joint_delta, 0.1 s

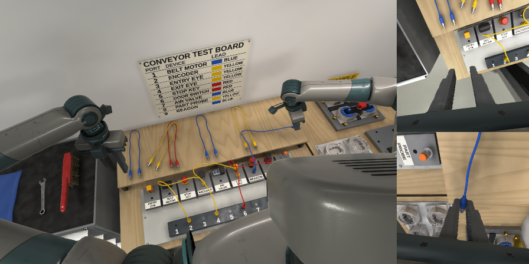R joints 75 52 -99 107 66 -93 -21, 534 -399 1021, -6 -36 -93, 98 -18 0, 14. L joints 117 65 -121 127 102 -85 47, 427 360 1210, -16 3 -99, -17 -99 0, 30. Torso joints 934. Base. Camera 78 122 1861, 54 -7 -84, -23 -97 -6

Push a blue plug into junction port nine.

R530543566547588523496486 B500500500
